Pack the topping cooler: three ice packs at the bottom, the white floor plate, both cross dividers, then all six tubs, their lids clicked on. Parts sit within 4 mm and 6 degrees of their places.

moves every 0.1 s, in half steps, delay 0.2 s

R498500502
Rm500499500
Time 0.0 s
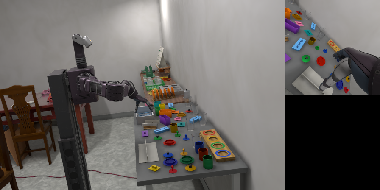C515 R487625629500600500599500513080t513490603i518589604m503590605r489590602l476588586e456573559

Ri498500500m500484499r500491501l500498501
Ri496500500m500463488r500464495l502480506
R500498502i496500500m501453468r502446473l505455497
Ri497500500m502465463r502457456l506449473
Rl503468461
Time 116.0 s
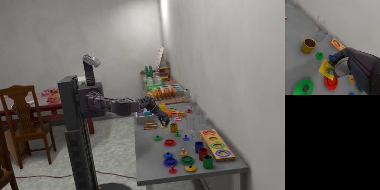C515 R520660652504600500600496492007t512529605i520548606m506549605r491535547l482535543e462606595

hold
R498498502
hold
hold
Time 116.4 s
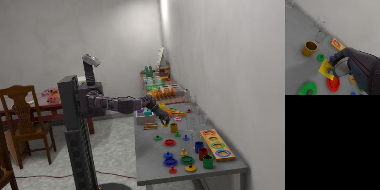C515 R520660655504600500599496490007t512529605i520548606m506549605r491535547l482535543e464605597

B501503504
B505511514
R500500504500502500500 B511523529
B517535545
B521545558
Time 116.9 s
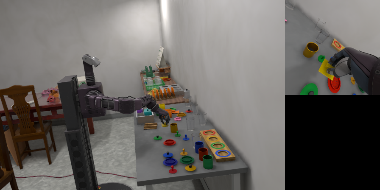C515 R521660658504600500600496491007t512529605i520548606m506549605r491535547l482535543e466605600

B523551566
Rt503515494m499492496r500501500 B524555570
B525556572
B524554569
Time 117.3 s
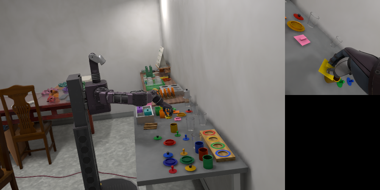C515 R532660699504600500600496506007t512529605i520548606m506549605r491535547l482535543e486605633

B521548563
B518541553
B514530540
B509519525
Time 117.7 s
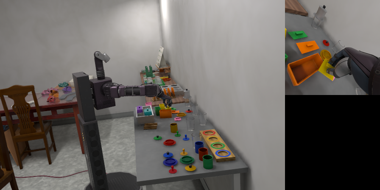C515 R535660752503600501596497527007t513529604i520548606m505549605r491536547l482535543e504605678

hold
hold
hold
hold
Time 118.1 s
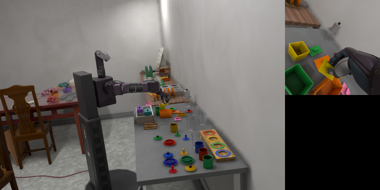C515 R532660774503600501594496534007t513529604i520548606m505549605r491536547l482535543e508605697

hold
hold
hold
hold
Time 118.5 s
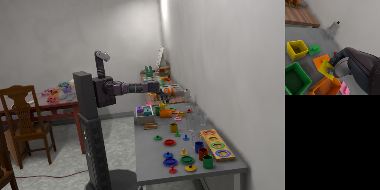C515 R533660772503600501594496534007t513529604i520548606m505549605r491536547l482535543e508605696

R492502519500506500500e506494523
R489504543500512500500
R484506571502522500500
R479510589502528500500
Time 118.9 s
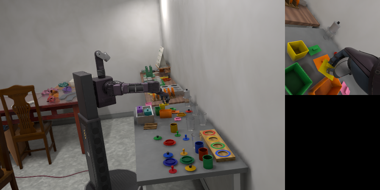C515 R532660773503600502594496533007t513529604i520548606m505549605r491536547l482535543e508605698

R479512595502530498500
R479512591502528498500
R482506573502522498500e479416621
R486504553500516498500t502515495m500494497e477430592
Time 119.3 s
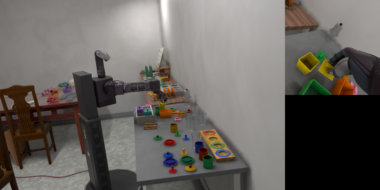C515 R529663790503600502599497516007t513529604i520548606m505549605r491536547l482535543e510605718

R494496530500512498500e482460555
R495500514e492490523
Re495490512
R498500502
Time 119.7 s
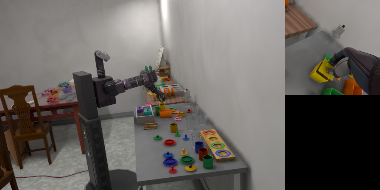C515 R526664802505600502600495503007t513529604i520548606m505549605r491536547l482535543e506594737

hold
hold
hold
hold
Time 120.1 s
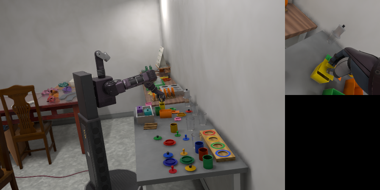C515 R527664802504600502600496502007t513529604i520548606m506549605r491536547l482535543e506593739

hold
R496498500
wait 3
R498506498500502500500
R498512494502502502500e500500500
R498518496e498496506
R498520498e497500510
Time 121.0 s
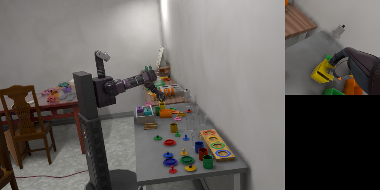C515 R526664802504600502600496502007t513529604i520548606m506549605r491536547l482535543e506593738

R498520502e497504512
R498520500e500510506
R496520500
R496526500
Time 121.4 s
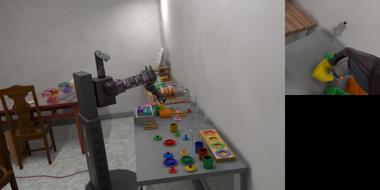C515 R527668801503600503600497502007t513529604i520548606m506549605r491536547l482535543e505593740

R498526500
hold
hold
R498508500
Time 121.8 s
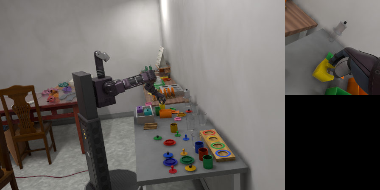C515 R526669801504600504600496502007t513530604i520549606m506550605r491536547l482535543e506594740

R498488500
R498454502e496466494
R494420500e486430497
R472408494e481416492
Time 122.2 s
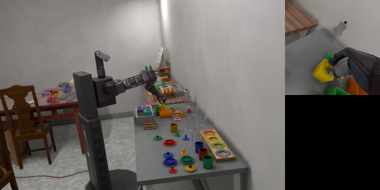C515 R527668801503600503600497502007t513529604i520549606m506549605r491536547l482535543e506593739

R449416488e472412494
R425440480e466416501
R408462477498500500500e461424509
R398476474e467444511
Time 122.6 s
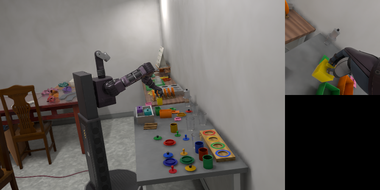C515 R520651799504600504600496502007t513529604i520549606m506549605r491536547l482535543e502578738

R396480472e463448517
R396482472e454446522
R394486472498500502500e443444532
R398488474e441448534
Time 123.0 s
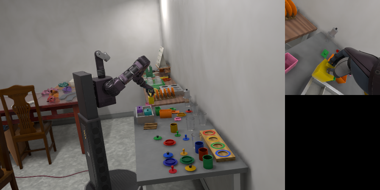C515 R500646794504600503600496502007t513529604i520549606m506549605r491536547l482535543e495565740

R410490477e447460532
R427494482e452470528
R445498486e464480521
R466498493
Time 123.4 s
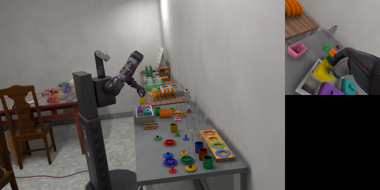C515 R481643789504600503600496502007t513529604i520549606m506549605r491536547l482535543e483554746

R482498497
R492500499
hold
hold
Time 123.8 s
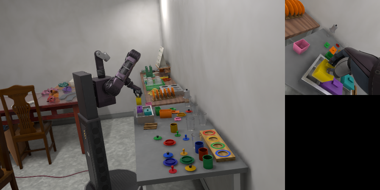C515 R475643787503600502600497502007t513529604i520549606m506549605r491536547l482535543e478551749

R500500502498500500500
hold
hold
hold
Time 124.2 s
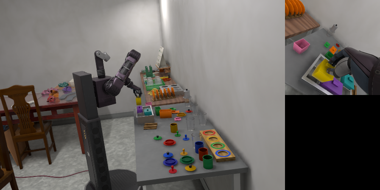C515 R475643787503600502600497502007t513529604i520549606m506549605r491536547l482535543e478552749

R498498500
R498502500
R498516502502500498500e513520509
R498532504504500498500e529542518
R498544504504500498500e538556523
R500550502e538562525
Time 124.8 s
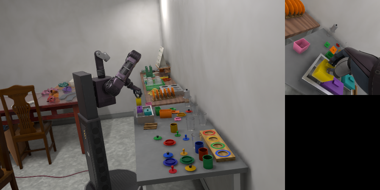C515 R475645787504600502600496502007t513529604i520549606m506549605r491536547l482535543e479553750

R500550500e530560524
R498546500e520548524
R498536500t501515495m499494498
R498528500
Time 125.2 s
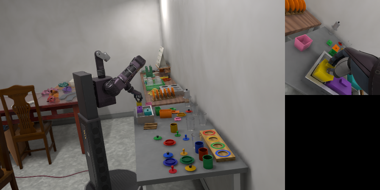C515 R475655788504600504600496502007t513529604i520549606m506549605r491536547l482535543e486565755

R498516500
hold
hold
hold
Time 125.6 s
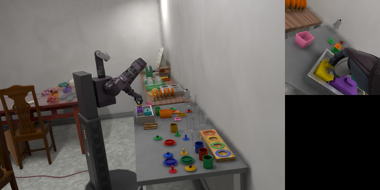C515 R475660788504600504600496502007t512529604i520549606m505550605r491536547l482535543e488570758

hold
Rt501508498i499496499m500496499
R498498502t501500500i500499500m500499500
Rt500498500i500502500m500502500
R498496500t500496500i500504500m500504500
R502480500500498500500t500492499i501511499m500509499r500500501l500500501
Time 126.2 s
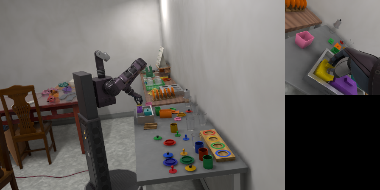C515 R475660788504600504600496502008t512528605i520549606m505550606r491536547l482535543e488570758

R508466503500494500500t500493500i500509500m500507500r500499504l500499503
R528466504500482500500t500496500i499505500m500504500r500499503e503462456
R546478508498470500500r500499505l501499504e512468445
R558490509498462500500r500499504l501499503e525486440
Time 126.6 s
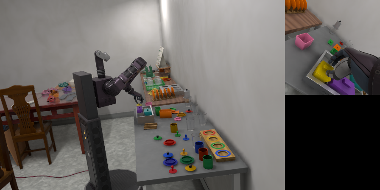C515 R476656788504600504600496503023t512521604i521558606m505557605r491535549l482534544e488567755

R561502511500460500500r500499504l501499503e535504437
R561508511500460500500r500500502e548524429
R561510511500460500500l500500501e548534427
R561510511500460498500r500500501l500500501e548542424
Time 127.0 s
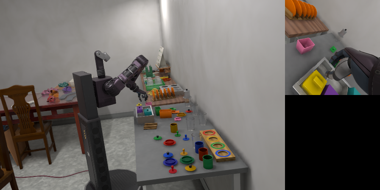C515 R487654789503600504596496527025t512520604i520559606m505558605r492534554l482533549e492564744

R559512511500460498500e544550423
R559512511500460500500e538556423
R561512511498460500500e530554430
R561512511498458498500e523552440
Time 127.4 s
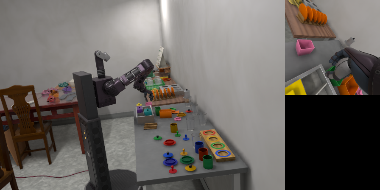C515 R500656792502600504584496553025t512520605i520559606m505558605r492534555l482532550e502572728

R561512513500458498500e518548451
R559514513500460498500e513542463
R559514511500460498500e510538475
R559514511500460500500e507530487
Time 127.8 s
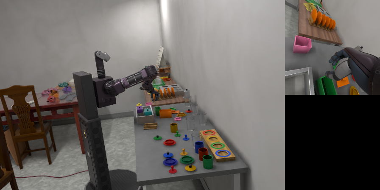C515 R513659794501600504566497575025t512520605i520559606m505558605r492534556l482532550e507583716

R561514511500458500500e506528498
R561516511500458498500e508540505
R561514513500458496500e510564503
R561516511500460496500
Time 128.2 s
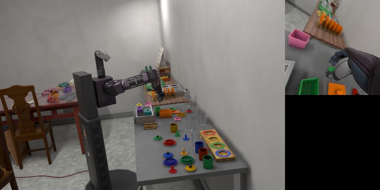C515 R525662796499600503542497591025t512520605i520559606m505558605r492534556l482532550e509589713

R561518511500458498500
R557524510500460498500
R551532512500462498500
R536540507500472498500
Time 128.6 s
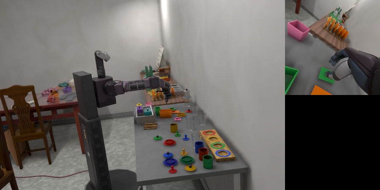C515 R539666798500600503515497599025t512520605i520559606m505558605r492534556l482532550e510603716

R520542504500484498500
R508530501
R502516500
hold
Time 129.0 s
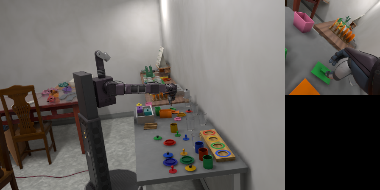C515 R547674799499600503495497600025t512520605i520559606m505558605r492534556l482532550e509616726

R498500502500500498500
R498498502
hold
hold
R498512500
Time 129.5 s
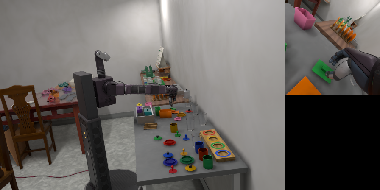C515 R547676799500600503495497600025t512520605i520559606m505558605r492534556l482532550e508617727

R500526500t500505500i500493500m500495500
R498532502
R498526502t500505500i500493500m500494500
R498514500t500505500i500493500m500494500
Rt500504500i500493500m500494500
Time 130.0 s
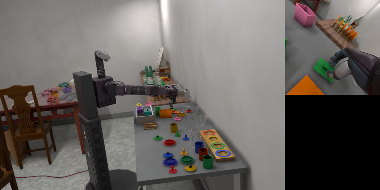C515 R547680799500600503495497600018t512524605i520554606m505555606r492534556l482532550e508620728

Rt500505500i500492499m500494500
Rt500500499i500498499
Rt501507498i499495498m500498498r500500499
Rt501513496i499494498m500497497r500500498l500500498
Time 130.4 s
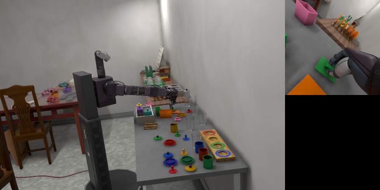C515 R547682799500600503495497600009t512526605i520548607m505549606r492534556l482532550e507621729

Rt502517495i498492498m500495497r500500497l501500498
Ri498492497l501500498
R498494500m499493497r500500498l501500498
R498490500r500500498
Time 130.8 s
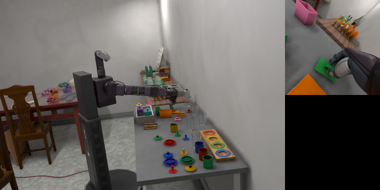C515 R547682799500600503495497600007t512527605i520547606m506548605r492534554l482532549e507621729

R498474502r500500498l500500498
R496456500
R492434497500508500500r500500498l500500498e512448469
R485420493500518500500
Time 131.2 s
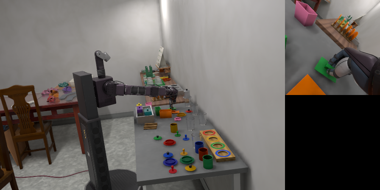C515 R547680799500600503495497600007t512528605i520547606m505548605r492533551l483533547e508620728

R469430484498538500500
R456452476498556498500r500501498l500501499e503398438
R452472474500558500500e495392461
R456484476502552502500e489408483
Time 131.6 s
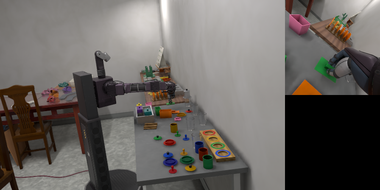C515 R545666798501600503508497600007t512528605i520547606m505548605r492533550l482533545e510607719

R458492479500550504500e491446485
R452494476500558504500e496484474
R448492472500566500500i498491497m500494497r500501499l500501499e498502470
R448492470502572498500e501510488
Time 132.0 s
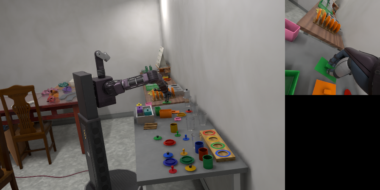C515 R536662793502600502544497590007t512528605i520547606m505548605r492534548l482534544e509589713

R448496472502572498500e502508504
R446504472500574500500e502504522
R446508472500570500500r499501499l500501500e501498538
R452510474498562500500e498484550
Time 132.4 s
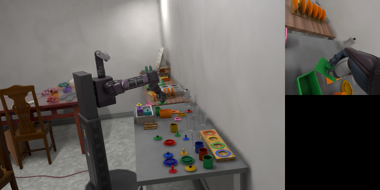C515 R526661786503600502581496559007t512528605i520547606m505548605r492535547l482534543e509590709

R462510479498550500500e494472554
R475508488498534502500e493472544
R486502495498518502500e494480526
R494500498e495488514
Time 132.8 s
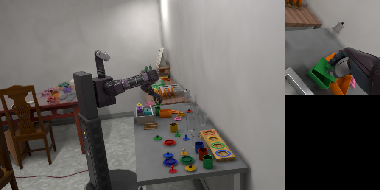C515 R517663781504600501598496520007t512527605i520547606m505548605r491536547l481535543e508588718

R498500500500502500500
hold
hold
hold
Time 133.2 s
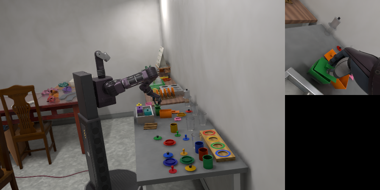C515 R515663780503600500599497511007t512527605i520547606m505548605r491536547l481535543e507585722

R498506500502506500500
R500514500506510500500e502506506
R500520500506508500500e499500512
R498522500e499502514
R498522502e499504514
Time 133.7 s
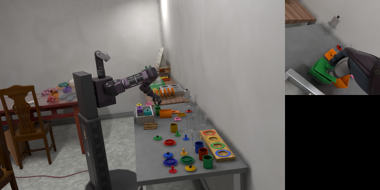C515 R515665780503600502600497508007t512527605i520547606m505548605r491536547l481535543e508586722

R498522502e501510510
R498520500e501516508
R498528500t504515495
Rt502514495
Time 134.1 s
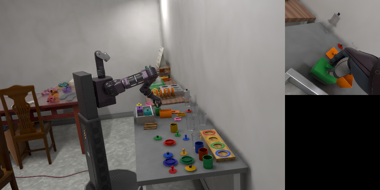C515 R515669780503600504600497506007t512528605i520547606m505548605r491536547l481535543e507586725

R500528500
hold
hold
R498508500
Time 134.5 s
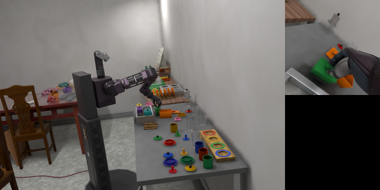C515 R515669780504600504600496506007t512528604i520547606m505548605r491536547l481535543e508587725

R498484500
R496446500498496500500
R490410495500488500500e485436463
R479400486500466500500e479430434
R472412476498444500500
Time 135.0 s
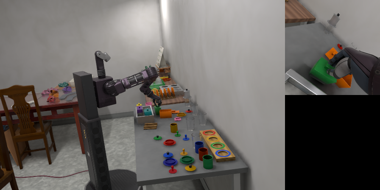C515 R516665780503600503600497507007t512528604i520547606m505548605r491536547l481535543e507584723

R468432469498430500500e485486382
R466450469500426500500e490524373
R466464469500424500500e485536380
R464470469500422500500e477536390
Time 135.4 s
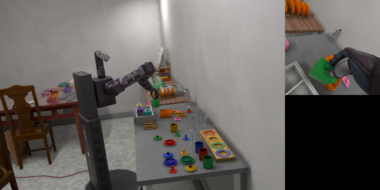C515 R511647776502600503592497540007t512528604i520547606m505548605r491536547l481535543e503574705

R464474469498422500500e471526405
R464476469498422502500e470528419
R466480469500424502500e473530434
R466480469500422500500e476528444
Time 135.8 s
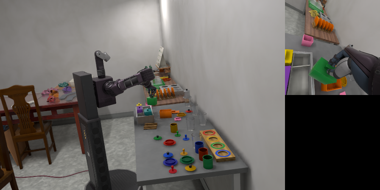C515 R504641769500600504558497581007t512528604i520547606m505548605r491536547l481535543e499580683

R466484469500422500500
R466486471500422500500
R466492471500424502500
R464494469498422502500
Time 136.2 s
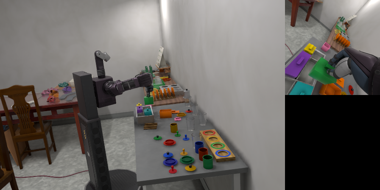C515 R497637762498600503507497600007t512528604i520547606m505548605r491536547l481535543e494586672

R464496467498422500500
R464498469498420500500e511504515
R464502469498422500500e513500519
R464506469498422500500e514494523
